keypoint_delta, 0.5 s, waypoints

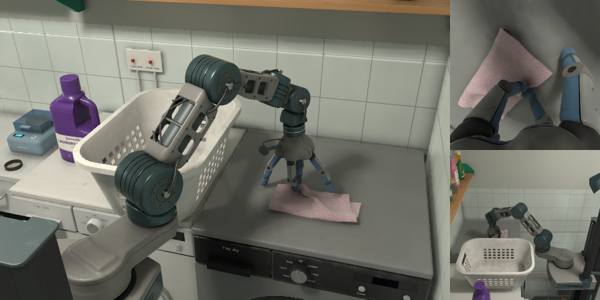R 181 778 1111, 7 99 -10, 38 7 92, 0, tips 0 -8 159, 97 0 156, 0 10 160, -97 0 156. Camera 811, -2 51 86, 100 3 0

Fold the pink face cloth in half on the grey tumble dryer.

R501490502487499465516503546t500476498i526500483m500520497r475500483
